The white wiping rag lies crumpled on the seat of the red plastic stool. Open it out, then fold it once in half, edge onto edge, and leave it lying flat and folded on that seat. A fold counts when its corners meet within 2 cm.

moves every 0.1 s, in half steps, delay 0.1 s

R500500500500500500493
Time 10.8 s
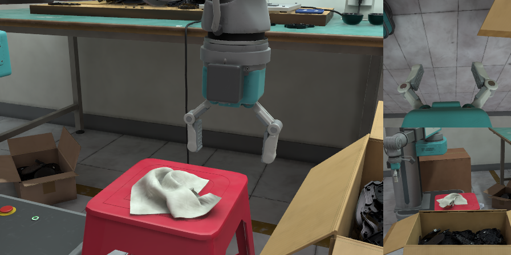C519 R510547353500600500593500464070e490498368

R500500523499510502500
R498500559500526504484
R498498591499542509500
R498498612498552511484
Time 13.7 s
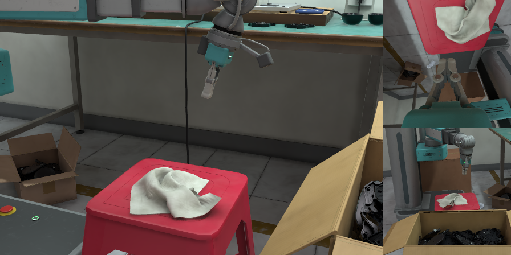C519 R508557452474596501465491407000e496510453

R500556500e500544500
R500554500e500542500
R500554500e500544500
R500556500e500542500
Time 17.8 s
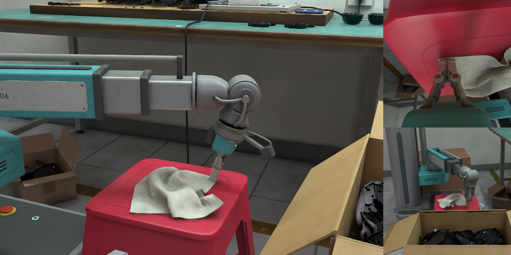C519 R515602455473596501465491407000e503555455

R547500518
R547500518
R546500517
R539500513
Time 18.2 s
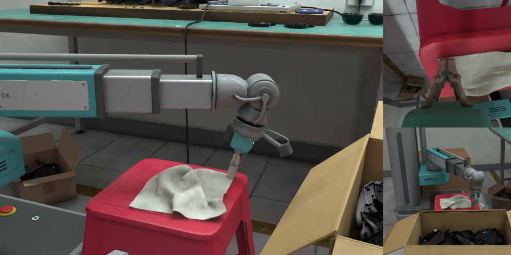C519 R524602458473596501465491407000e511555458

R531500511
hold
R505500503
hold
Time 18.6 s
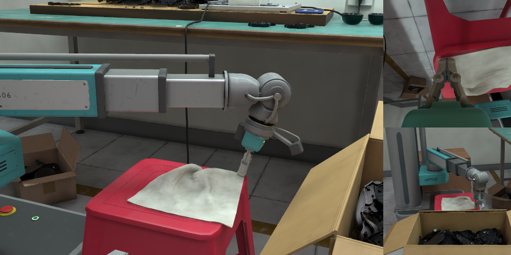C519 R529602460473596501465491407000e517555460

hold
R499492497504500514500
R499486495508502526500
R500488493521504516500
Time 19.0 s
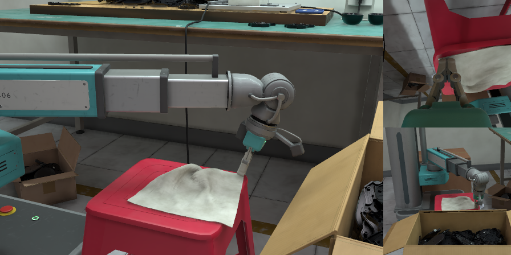C519 R529601460466594503465490407000e519555459

R495494493535506499500
R484492484545508487500
R476486477549510482500
R471484474544512475500
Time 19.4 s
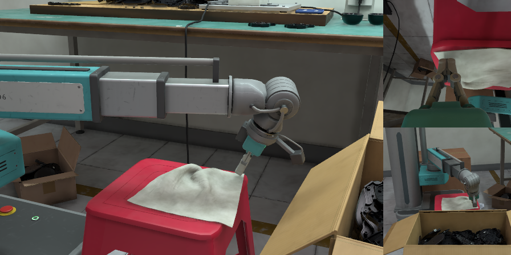C519 R526598456471589535461522411000e515555442

R468484475538512466500
R459486467528512463500
R450488459518512464500
R437494450509508477500
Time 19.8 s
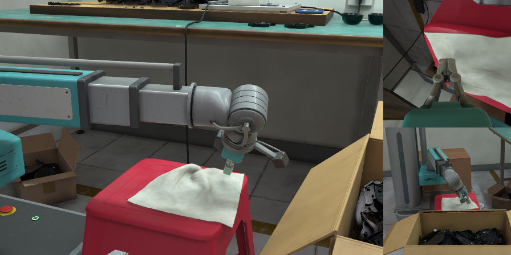C519 R517595449497583556463551422000e494555428

R430500441500502496500
R439506446492494518500
R450510455483488537500
R464516466473488535500
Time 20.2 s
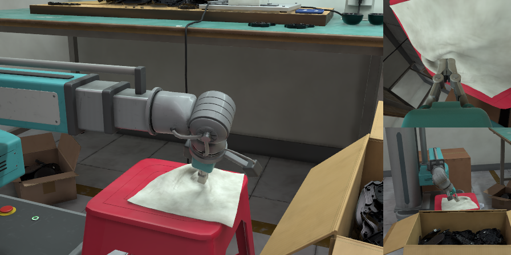C519 R504596437488585552461544419000e486555420

R473518475463490527500
R480518486453488526500
R490512494448488526500
R497510498456492512500
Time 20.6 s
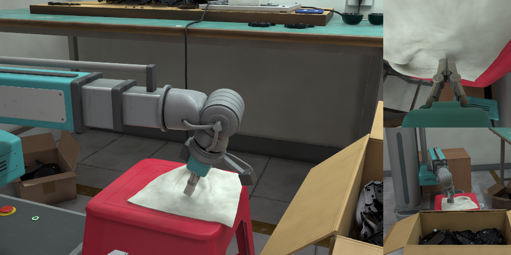C519 R499600434467592521463508408000e491555430

R498510499467494497500
R496510500479498488500
R497508501491500483500
hold
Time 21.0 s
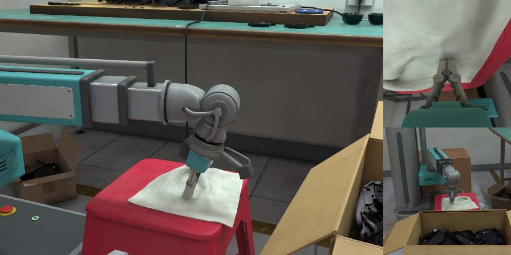C519 R498602433474596505464495407000e487555436

hold
hold
R505502519
R511502541
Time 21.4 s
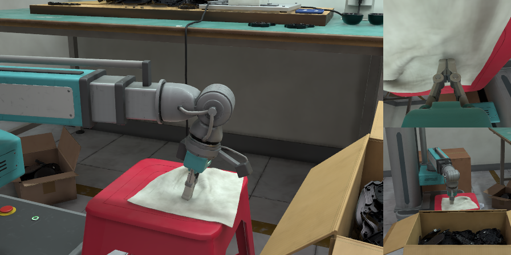C519 R499602435475597504464495407000e486555438

R515502555
R515502562
R518500566
R518500566
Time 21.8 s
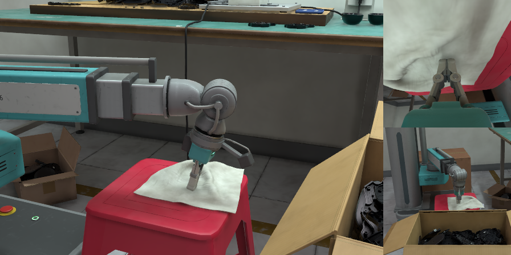C519 R502602447475597504464495407000e489555448

R517502567
R515502566
R518500566
R518500566
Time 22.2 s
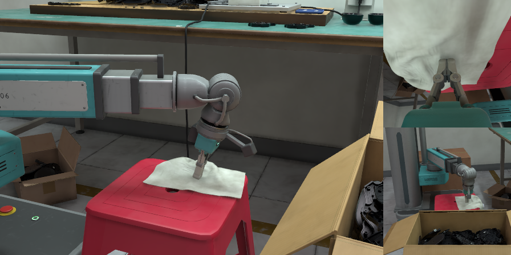C519 R505602461475597504464495407000e492555459

R514502556
R510502543
R508500526
hold
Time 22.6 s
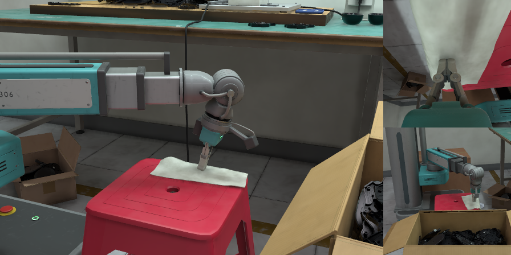C519 R507602470475597504464495407000e495555466

hold
hold
hold
hold
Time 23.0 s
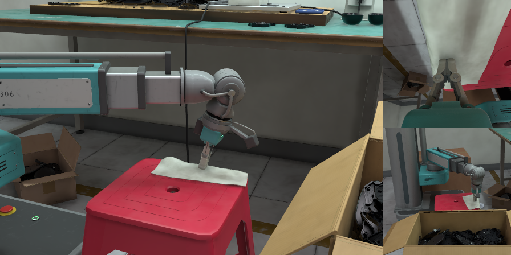C519 R507602470475597504464495407000e495555466

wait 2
R494502487
R486502469
R479500456500500500500
R475500447
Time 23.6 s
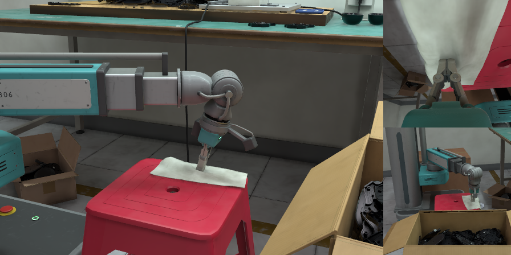C519 R505602464475597505464496407000e492555462

R475500444
R475500444
R474500446
R474500446
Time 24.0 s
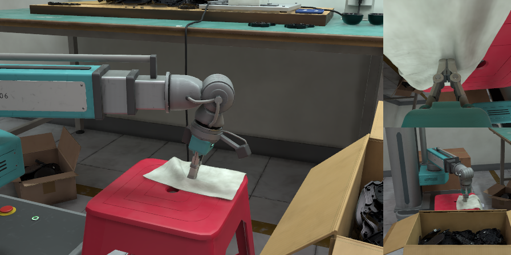C519 R499602453475597505464496407000e487555452

R479500453
R484500463
R491500479
hold
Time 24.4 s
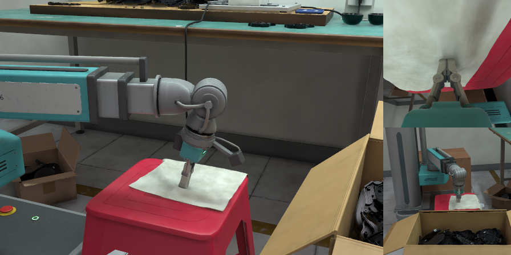C519 R496602445475597505464496407000e483555446

hold
hold
hold
hold
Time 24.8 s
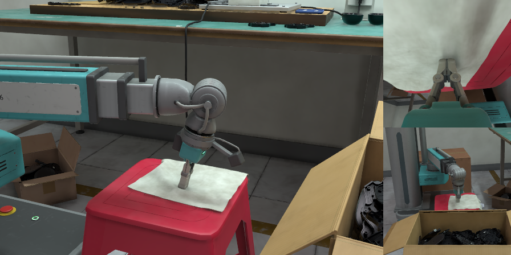C519 R496602445475597505464496407000e483555446

R498500492
R495500488498500503500
R500494493491500516500
R506488501487498527510
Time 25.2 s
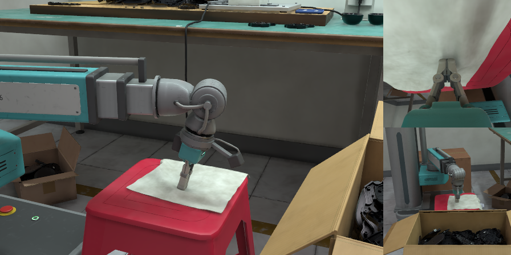C519 R496601444471596502465491407000e485555446

R512488507486498520506
R516492512485498510508
R516494516470496499500
R522492522457492494512
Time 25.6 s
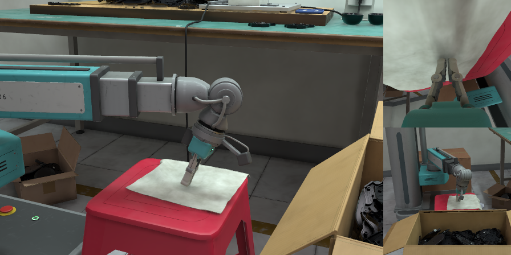C519 R499600446463592487468474409006e492555454

R537490533464494495500
R554488543477500500514
R563488548479500500500
R563488548475498495520
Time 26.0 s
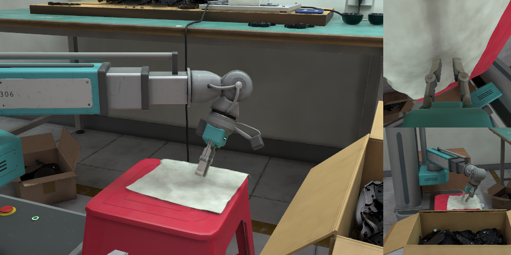C519 R508598453465588468470456415020e498555466

R561488551472496488500
R559488550472494484524
R551488543477494487500
R540490535487498495517
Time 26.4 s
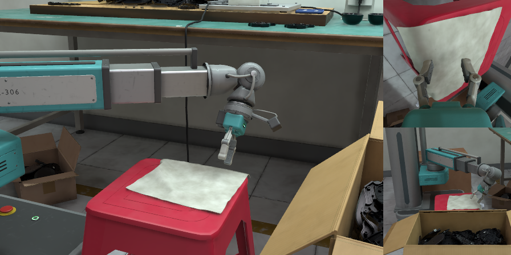C519 R521595464474582449468443425047e508555483

R531492527491500499500
R523494520495498501500
R512496511497498501500
hold
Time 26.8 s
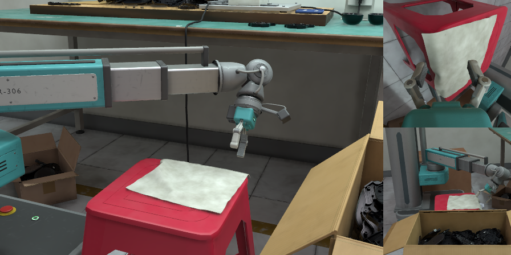C519 R527593470475579444468438428060e515555492

hold
R501502498
R500510500e501510498
R500526500e500528500
R500542500e500538500
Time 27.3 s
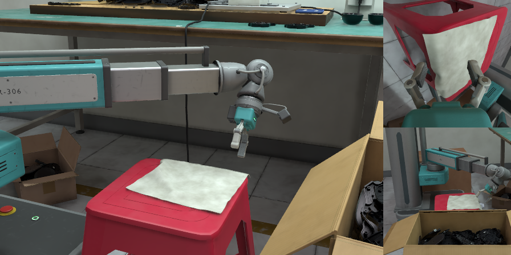C519 R527595470475579444468438428060e515557492

R500548500e499544497
R500546500e501544498
R500538500e502538501
R500520500e502522501
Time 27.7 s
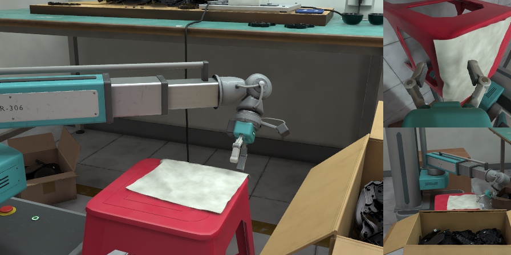C519 R527605470475579444468439428060e515567492

hold
hold
hold
hold
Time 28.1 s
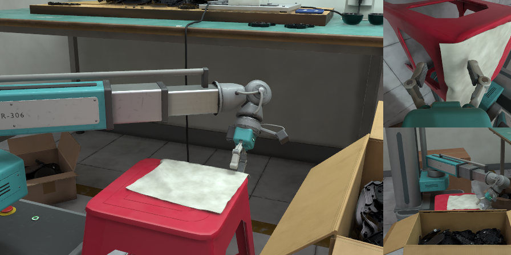C519 R527606470475579444468438428060e515568492

R493500484
R487500467
R485500466
R488500477
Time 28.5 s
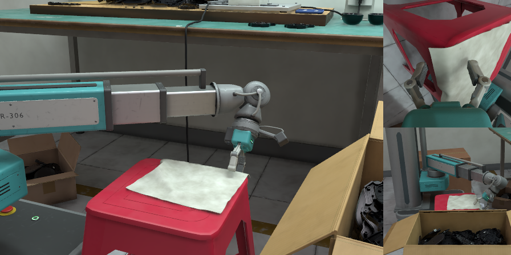C519 R525606465475579444468439428060e513568487

R494500487
hold
hold
R500498500
R500488500e500490500
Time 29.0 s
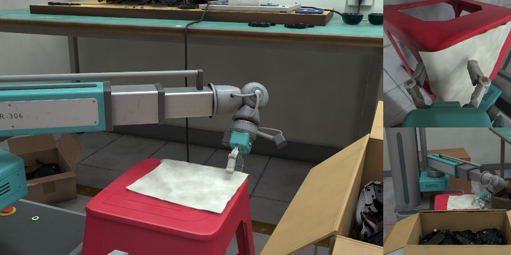C519 R524606463475579444468438428060e512568486

R500474500e500474500
R500464500e500464500
R500464500e500464500
R500474500e500476500
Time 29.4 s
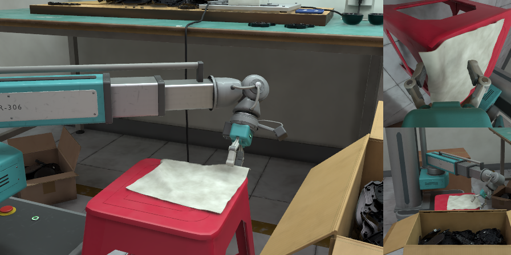C519 R524599463475579444468438428060e512561486

hold
hold
hold
hold
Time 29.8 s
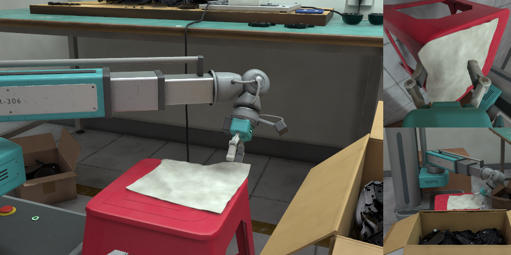C519 R524598463475579444468438428060e512560486

R502504508503500499484
R507506516505500499468
R509508517506500497500
R507508516505500496460
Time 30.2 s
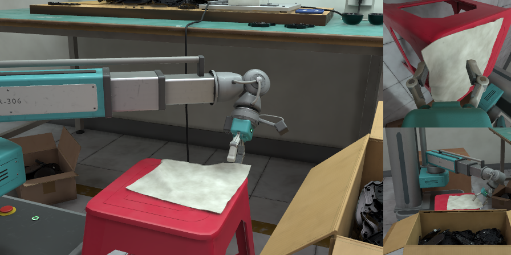C519 R525599466476581446467441426050e512560487

R505506515506500497464
R506506513506500497500
hold
R501502503
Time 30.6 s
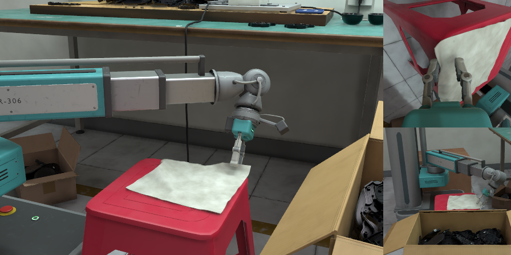C519 R526600468478583450466445424015e513560488

R499500502500500500485
hold
R500500500
hold
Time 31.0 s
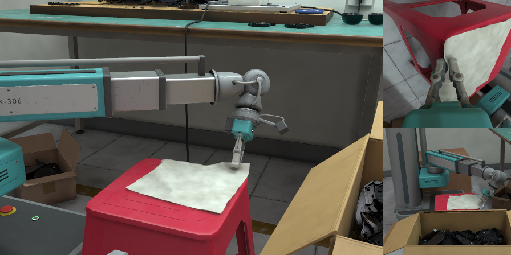C519 R526601468478583449466445424002e513560488

hold
hold
hold
hold
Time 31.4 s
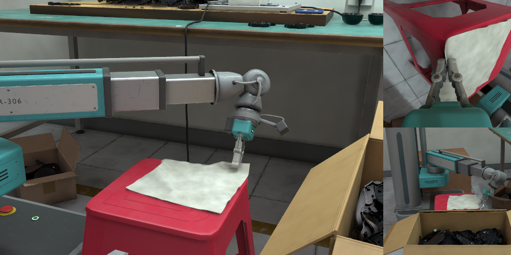C519 R526601468478583450466445424002e513560488

R500494500
R500484500e503486499
R500476500e503476499
R500476500e503476499
R500486500e502486501
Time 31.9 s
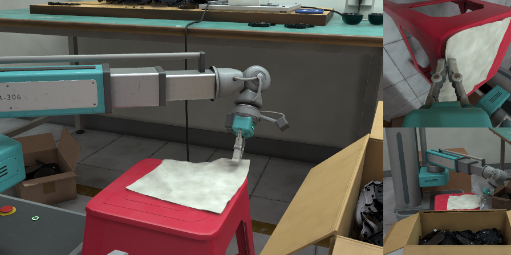C519 R526597468478583450466445424002e513556488

hold
R500500500
hold
hold
R500504496512506511500
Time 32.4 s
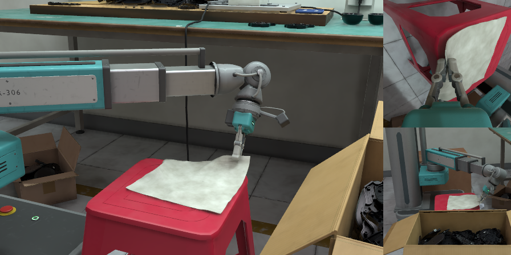C519 R526596468478583449466445424002e513555488

R499510490526510522500
R497514485537510519500
R494516483543510513500
R496514484546510508500
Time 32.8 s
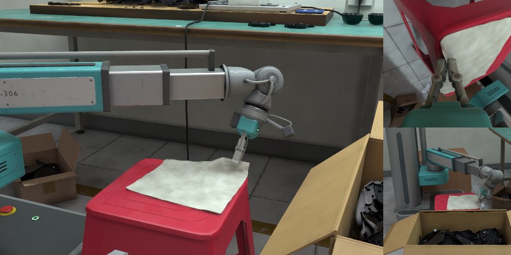C519 R526599465463589474467461414002e519555476

R496510486546510504500
R497504489547510502500
R499498490546510501500
R497498489537508496500
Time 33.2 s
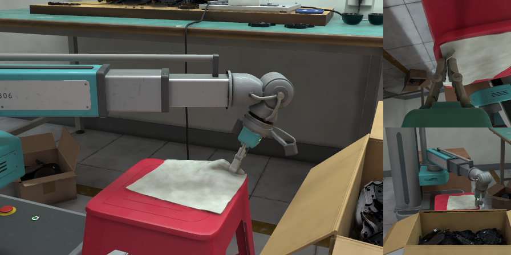C519 R525600463460591509461492408002e519555459

R492500486529506486500
R488500484532508477500
R488498481538510466500
R484496479532510456500
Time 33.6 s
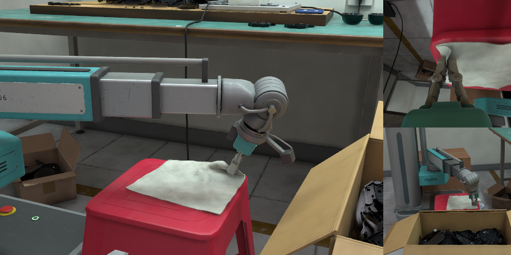C519 R523600459477591534457522413002e510555445

R479494476524512451500
R471490467518512457500
R467486458515508467500
R464484454513506473500
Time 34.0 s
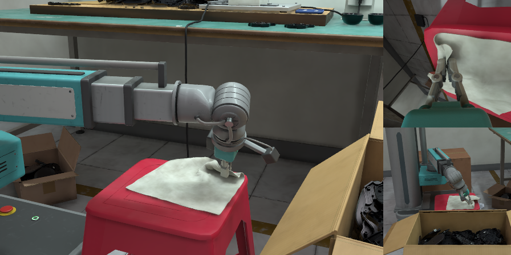C519 R517598452509587549461548421002e489555434

R465482457515504478500
R468482456513504482500
R470484453512504484500
R471486451508504486500
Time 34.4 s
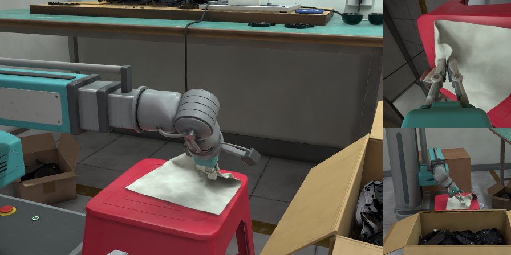C519 R510594442523579557467561428002e475555422

R475490451505502491500
R480494458503500495500
R486498469
R492500482
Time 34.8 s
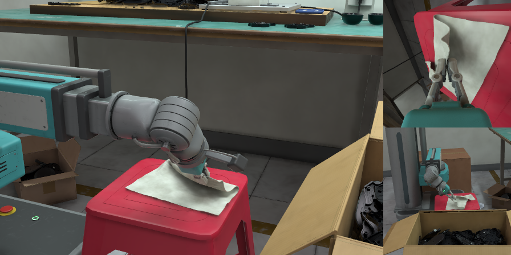C519 R505592432528576559470565430002e469555414

hold
hold
hold
hold
R494490518507498495500
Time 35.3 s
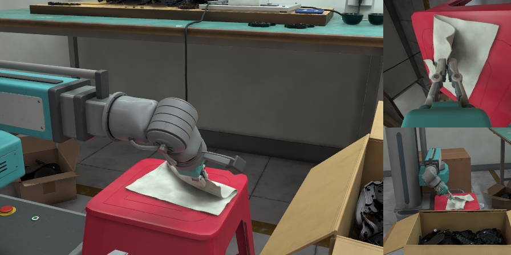C519 R505592432527576559469565430002e469555414

R491480536513496489500
R490476550515496486500
R489476559516496488500
R492480558515494497500
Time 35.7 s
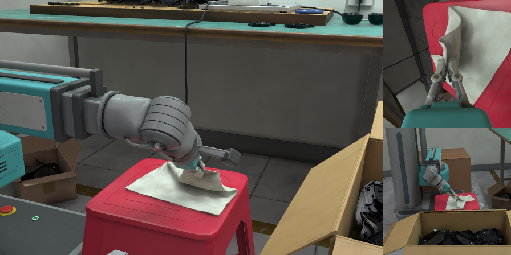C519 R503589440531568566476573436002e464555419

R496486555515496506500
R510492554511502509500
R522496554505510507500
R533502547500516504500
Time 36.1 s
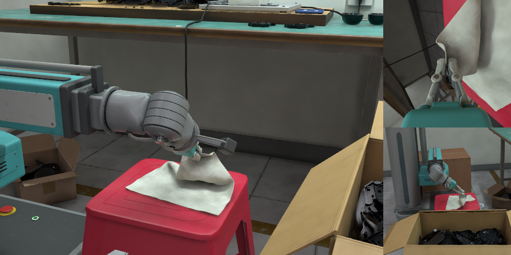C519 R504586453529564572474577442002e467555427

R541508542493520500500
R547514534487516499500
R551518527484510500500
R555524525481504505500
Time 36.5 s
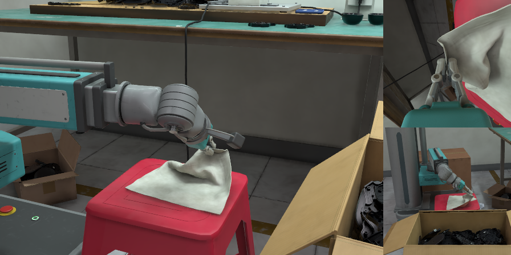C519 R512588461536567565466574442002e470555435

R553528524478500510500
R548526521478498510500
R535520516482498508500
R518510508490500506500
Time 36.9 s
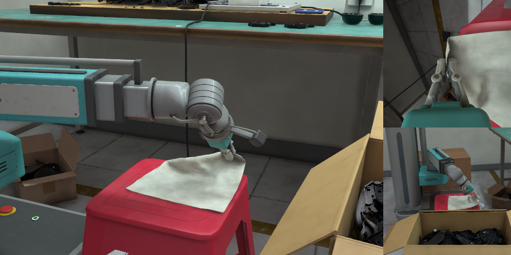C519 R524594466531580552462560430002e485555445

R506504501496500502500
hold
hold
R502506501500494516500
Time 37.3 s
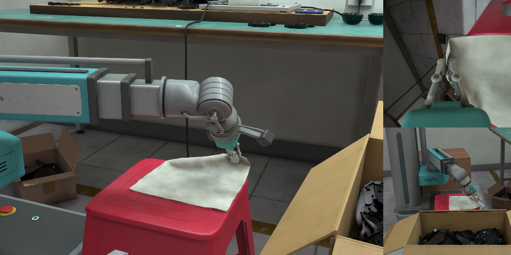C519 R526595467530582549461558428002e486555446

R505512503500486532500
R509516505496482544500
R508514507488480549500
R508512507481480549500
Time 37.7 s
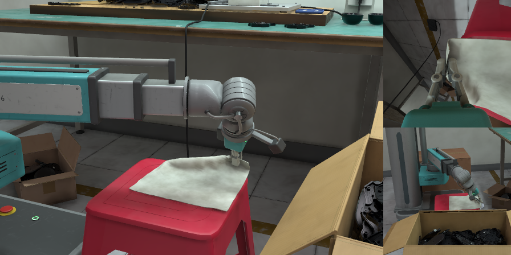C519 R527598468498588548455542421002e503555447

R507508504475482548500
R504504505466484543500
R504504505459484534500
R503504506456484521500
